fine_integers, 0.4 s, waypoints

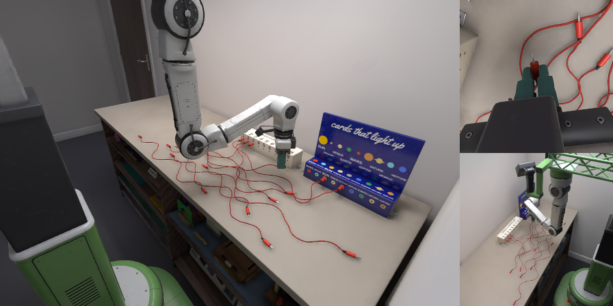R 629 -170 81, 4 -4 -100, -73 -68 0, 10. Base. Camera -31 -629 576, 57 66 -50, 76 -65 0
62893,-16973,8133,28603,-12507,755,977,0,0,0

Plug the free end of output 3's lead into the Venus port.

64840,-26377,8204,30737,-5886,917,0,4,0,-1
